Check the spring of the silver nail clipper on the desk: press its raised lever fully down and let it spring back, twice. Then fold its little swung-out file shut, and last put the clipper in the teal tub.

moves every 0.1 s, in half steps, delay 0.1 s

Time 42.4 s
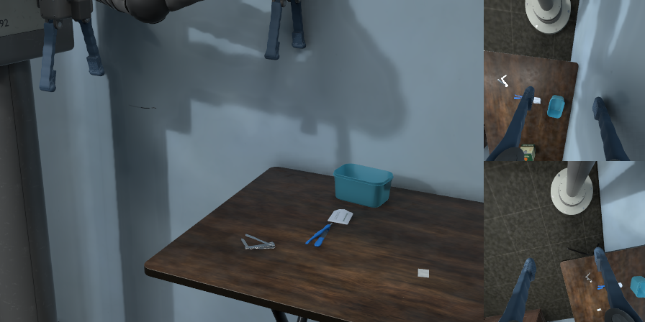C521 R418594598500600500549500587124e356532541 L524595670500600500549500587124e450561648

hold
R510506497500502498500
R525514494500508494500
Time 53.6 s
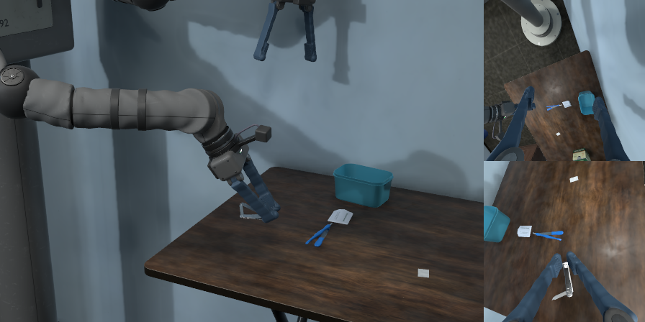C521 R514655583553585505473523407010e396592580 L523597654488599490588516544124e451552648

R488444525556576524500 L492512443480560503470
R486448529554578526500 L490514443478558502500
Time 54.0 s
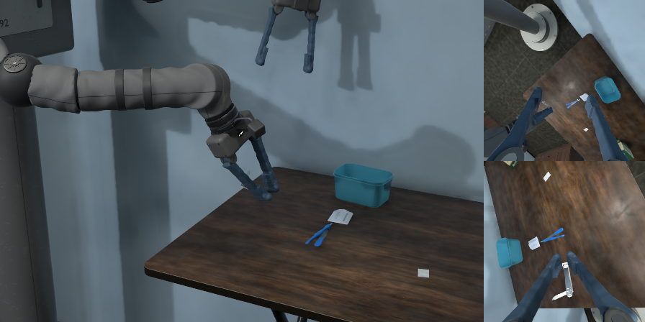C521 R512646588546588511434542437010e399586580 L521599645481597484597521511089e452549648

R481456543548580529500 L488520449476558500488
R481460547546580531500e516468503 L488522449474556498500
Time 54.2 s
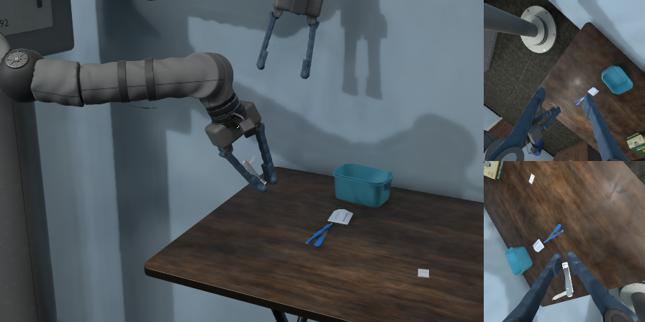C521 R511642591542590514419544460010e400585581 L520600641477596481597522494077e453548649

R478464551544582531500e516468505 L485526451474556498487
R476470552542582533500 L485530453472556498500
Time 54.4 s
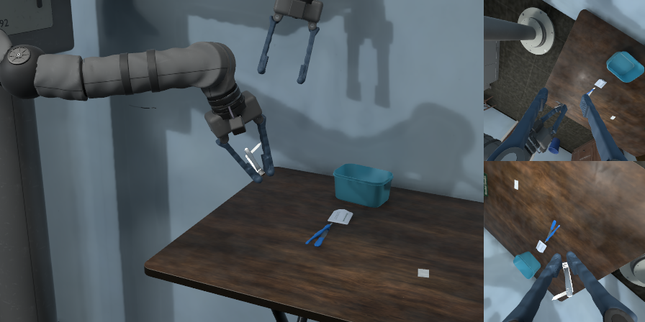C521 R509639595538591517410540485010e401582581 L519602637474594478595521477066e453548649

R476476554542582535500 L483532455470556498487
R476480556539582537500e515482513 L481534457470554496500
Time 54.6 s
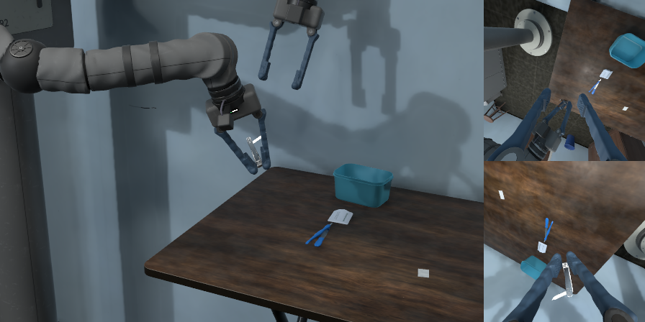C521 R507637599534592519406532511010e402581582 L518605633471592476590518460054e454548650

R476484556537582537500e515484515 L481536461470552496489
R474488558533582536500 L481538463470550494500
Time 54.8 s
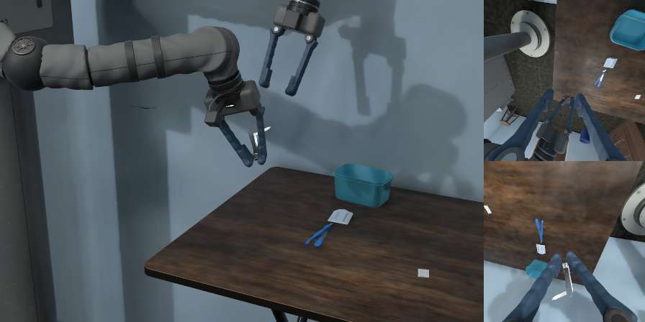C521 R505635603529593522409520535010e404579583 L516608629468591473583513446042e454549650

R476494554530578536500 L480542469472546494497
R479496547524564532500 L480544471478536496500
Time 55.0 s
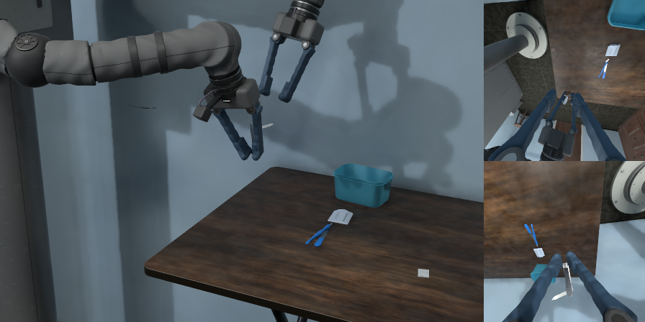C521 R503634608525594525418507556010e404579584 L515611626465589470574507434035e455550651

R486498533518548523500 L480542476484524497500
R491500519511528515500 L483536481
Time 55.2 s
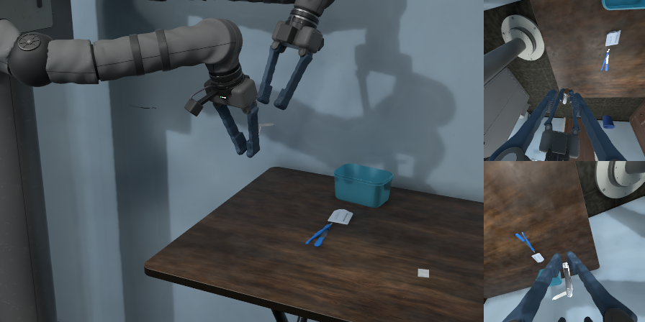C521 R502634612522594527429496570010e405579586 L513614624462587469567502426034e455551651

L487526487
R498500504
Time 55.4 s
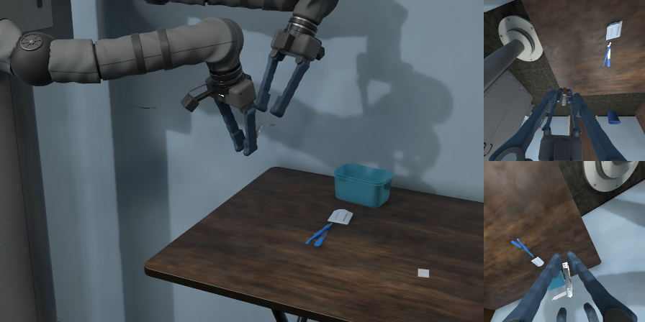C521 R501634613520594528435491576010e405579586 L512617622462587468565500424034e454553650

L496508496
hold
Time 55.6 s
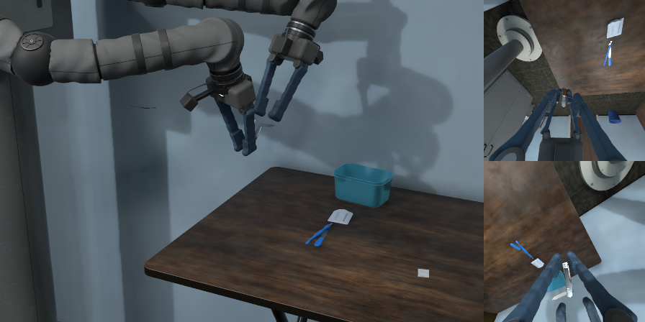C521 R501634613520594528436490576010e405579586 L511618622462587467565500424034e453553650

hold
hold
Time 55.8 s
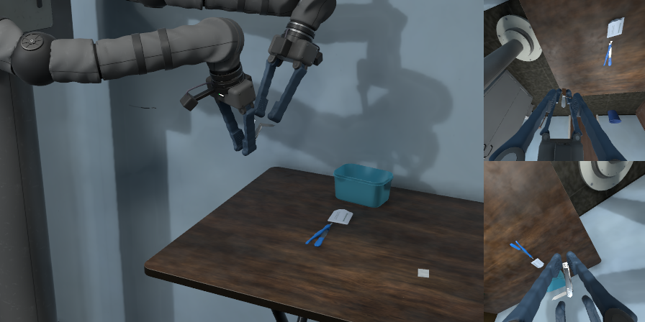C521 R501634613520594528436490576010e405579586 L511619622462587467565500424034e453553649

L498506498
L494512496
L489520491
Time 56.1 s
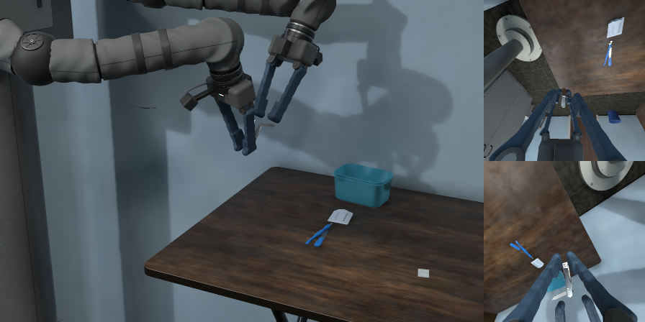C521 R501634613520594528436490576010e405579586 L511619622462587467565500424034e453554649

L485526489
L483532487e487508491
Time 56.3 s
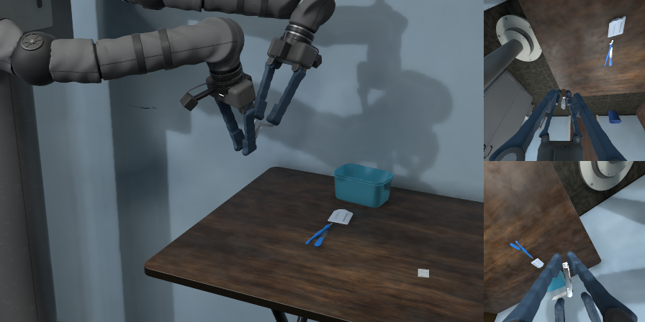C521 R501634613520594528436490576010e405579586 L510621621462587468565500424034e452555649

L483534487e490486493
L481534485e494472496
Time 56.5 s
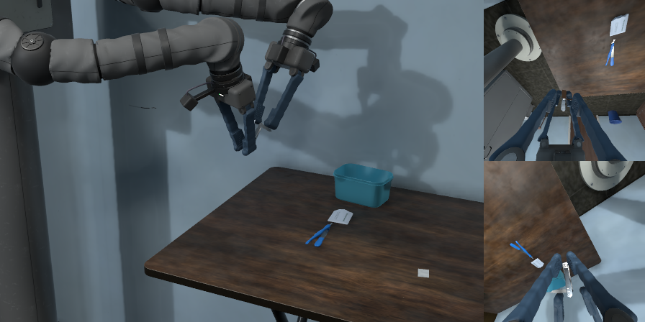C521 R501634613520594528436490576010e405579586 L509623620462587468565500424034e451555648

L481532483e496470496
L483528485e496476498
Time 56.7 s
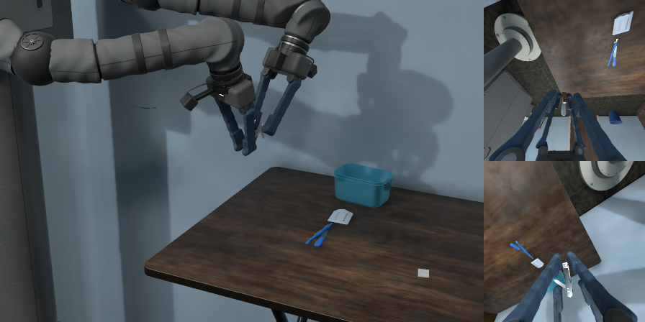C521 R501634613520594528436490576010e405579587 L507626619462586467565500424034e451552648

L487522489e498484498
L492514493e498490500
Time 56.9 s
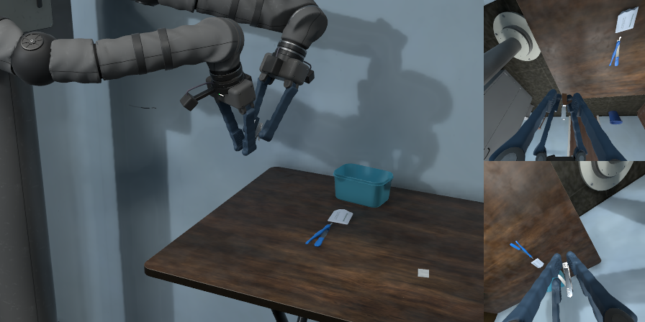C521 R501634613520594528436490576010e405579586 L506628617462586467565500424034e450551647

hold
hold
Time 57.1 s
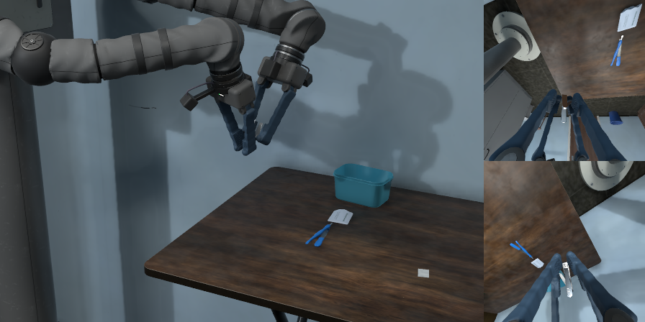C521 R501634613520594528436490576010e405579586 L505630617462586467565500424034e450550647

L500500500502500500466
hold
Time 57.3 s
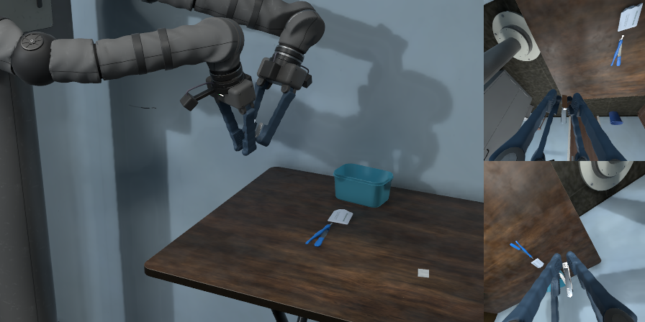C521 R501634613520594528436490576010e405579586 L505630617462587467565500424034e450550647

hold
hold
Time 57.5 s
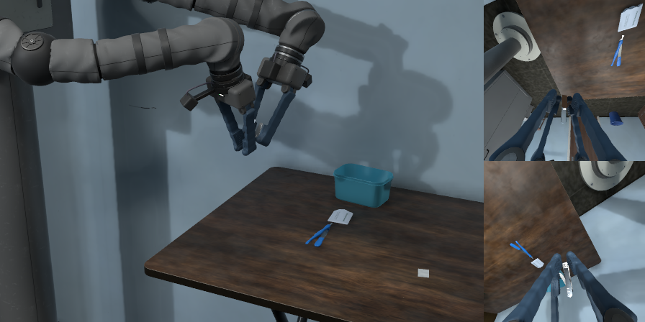C521 R501634613520594528436490576010e405579586 L505630617462587468565501424027e450550647

hold
hold
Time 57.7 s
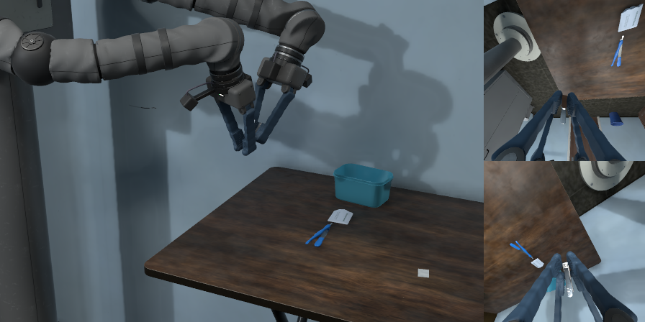C521 R501634613520594528436490576010e405579586 L505630617462587468565501424010e450550647

hold
hold
R500500500500500500521
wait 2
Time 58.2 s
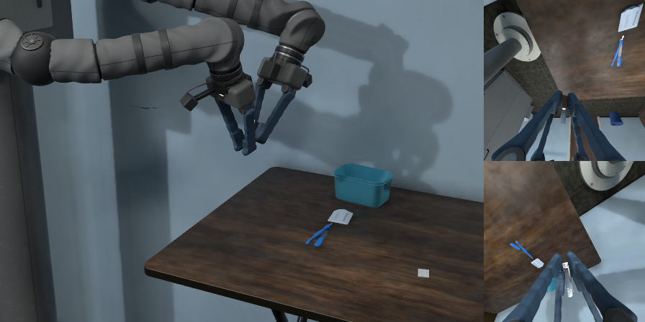C521 R501634613520594528436491576011e405579586 L505630617462587468565501424010e450550647

hold
hold
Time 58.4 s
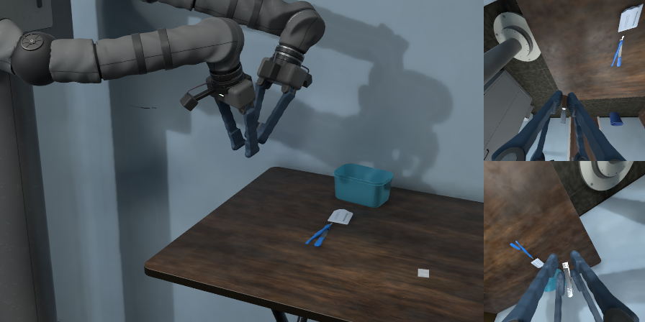C521 R501634613520594528436491576032e405579586 L505630617462587468565501424010e450550647

hold
R498494498 L502498500
R496484496 L504496502
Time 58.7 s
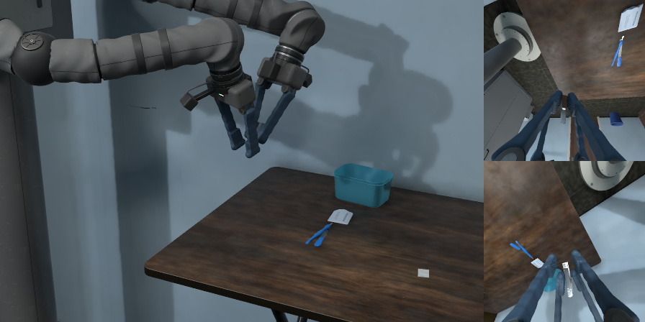C521 R501634613520594528436490576032e405579586 L505630617462587468565501424010e450550647

R493464487 L521490510500496498500
R487442479 L547482521502490496500
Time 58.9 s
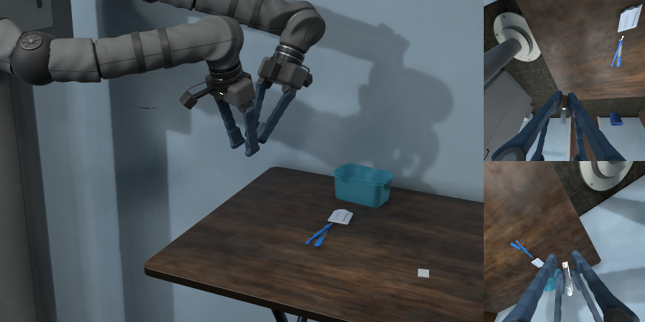C521 R500631613520594528436490576032e405578585 L506629617462587468565501424010e451550648

R482420471 L580480536505476490500
R476406466 L611488546509458483500
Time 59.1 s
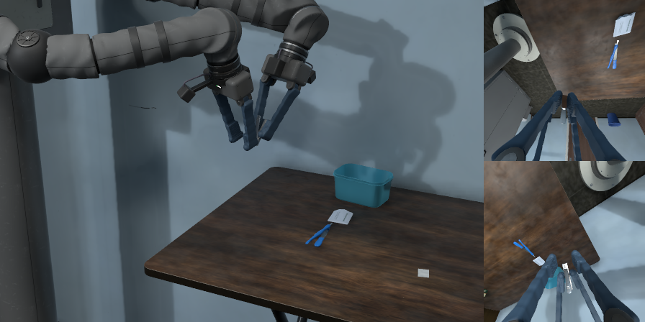C521 R499626611520594528436491576032e404576582 L511627620465588468568500427010e454550650

R471402462 L631502549512440475500
R471404460 L643516552512426469500
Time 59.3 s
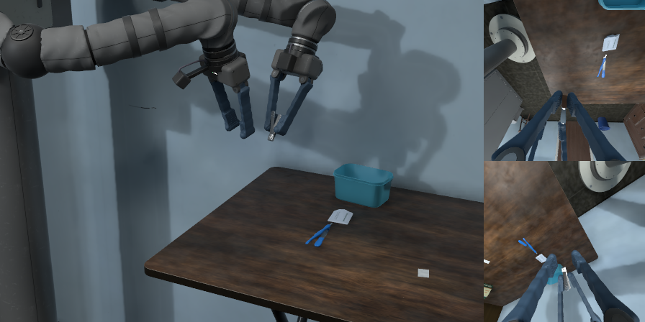C521 R497618608520594528436491576032e403572578 L521627623475591466578498438010e456551652

R472418464 L647528551511418465500
R478438470 L649536551505414462500e498538500
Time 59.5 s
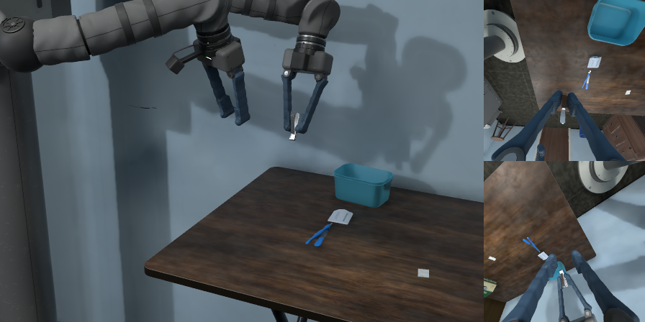C521 R495610604520594528436491576032e401569574 L533629628490593466589493455010e457554653

R485460483 L647546549499412462500
L645552548493412459500
